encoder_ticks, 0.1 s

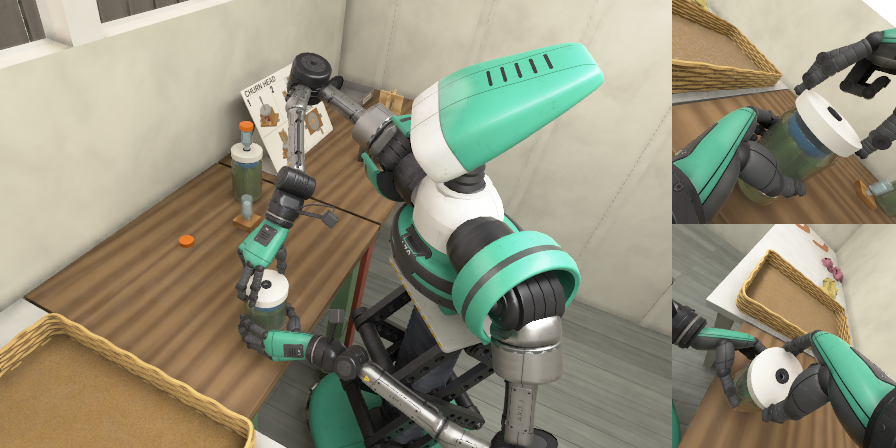R joints 130 55 -122 137 70 -48 54, 390 -73 172, -1 1 -100, 81 59 -1, 85, tips 14 -3 125, 23 98 127, 6 97 125, -10 41 58, -21 41 53. L joints 6 36 -46 124 -5 -18 111, 388 -67 85, 11 -97 -24, -99 -12 0, 85, tips 15 1 125, 21 -99 125, 4 -100 125, -13 -98 122, -28 -96 106. Torso joints 247. Base. Camera 538 568 880, -32 -71 -63, -94 32 11
3522,2679,660,3610,2842,1502,2666,85,14,-3,125,23,98,127,6,97,125,-10,41,58,-21,41,53,2115,2453,1525,3454,1989,1840,3307,85,15,1,125,21,-99,125,4,-100,125,-13,-98,122,-28,-96,106,247,0,0,2048

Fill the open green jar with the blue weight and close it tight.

3526,2570,687,3627,2770,1310,3063,70,17,28,125,22,87,128,6,82,124,-10,42,57,-21,42,51,2115,2454,1525,3457,1990,1838,3307,71,15,-43,120,20,-79,127,4,-86,125,-12,-91,123,-28,-96,106,245,0,0,2048
